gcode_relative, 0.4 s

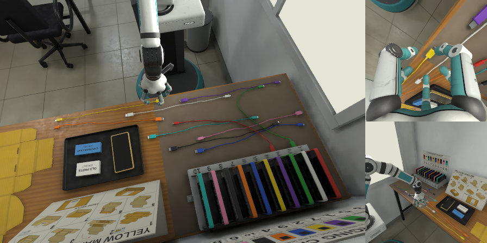R 527 -106 869, 0 -12 -99, 95 -31 4, 67, tips 0 -41 147, 40 -13 147, 25 34 147, -24 34 147, -40 -13 147. Base. Camera 981 -56 1599, -38 6 -92, 20 98 -2

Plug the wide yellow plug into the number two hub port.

G91 G1 X2.8 Y-7.1 Z-18.9 A0.0 B0.0 C0.0 S67.4
